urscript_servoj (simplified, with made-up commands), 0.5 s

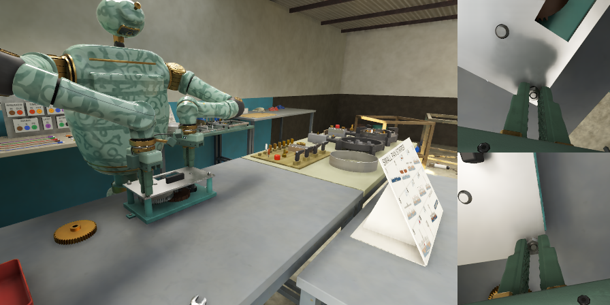R joints 96 33 -113 109 -122 81 -37, 420 -137 99, 1 0 -100, 100 3 1, 12. L joints 66 35 -85 129 102 -117 56, 312 109 99, 0 0 -100, -96 -27 0, 11. Torso joints 368. Base. Camera 1049 -484 399, -64 72 -26, 74 67 1
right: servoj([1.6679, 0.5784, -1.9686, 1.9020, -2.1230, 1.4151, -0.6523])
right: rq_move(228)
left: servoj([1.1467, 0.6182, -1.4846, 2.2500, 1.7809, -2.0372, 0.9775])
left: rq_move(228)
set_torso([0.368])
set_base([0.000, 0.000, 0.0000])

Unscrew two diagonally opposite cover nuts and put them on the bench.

right: servoj([1.7805, 0.5198, -2.1074, 1.8919, -1.9953, 1.2857, -1.7411])
right: rq_move(255)
left: servoj([1.2241, 0.6241, -1.5674, 2.2514, 1.7575, -1.9413, 2.1206])
left: rq_move(255)
set_base([0.000, 0.000, 0.0001])
